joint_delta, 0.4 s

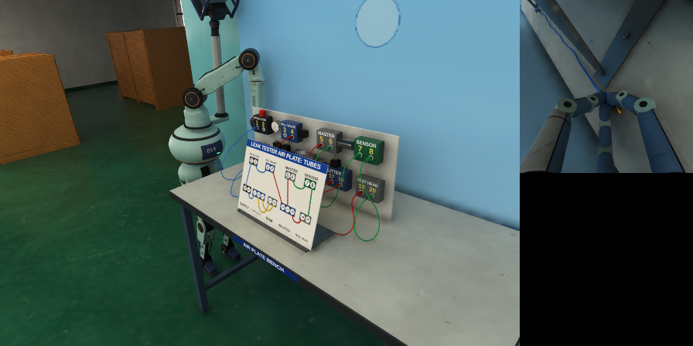R joints -40 52 128 -139 49 0, 433 228 26, 71 -1 -70, -70 1 -71, 6, tips 0 -12 146, 10 3 145, -10 3 145. Torso joints 318. Base. Camera 1667 -1032 738, -68 60 -41, 68 73 -7

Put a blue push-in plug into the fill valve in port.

R497465513521483480494t500500500i490500496m510500496 B500500500
